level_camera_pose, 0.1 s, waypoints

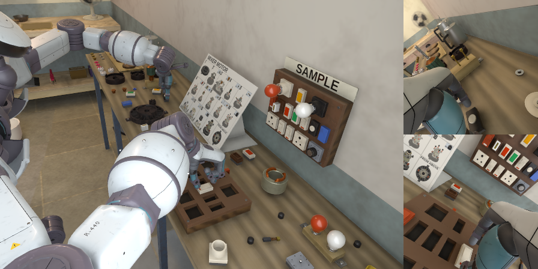R 36 608 683, -1 100 1, 89 0 45, 20, tips 21 29 153, 23 86 155, 9 54 93. L -161 646 1387, 0 100 1, 29 1 -96, 35, tips 21 -20 153, 22 -96 155, 9 -54 93. Camera 686, 2 54 84, 100 -4 0
R509652421499600501589500545020t500500500i500500500m500500500 L460661597500600501529501404035t500500500i500500500m500500500

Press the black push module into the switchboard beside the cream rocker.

R509652421500600501590500544021 L460664597500600501528501404023t500492500i501508500
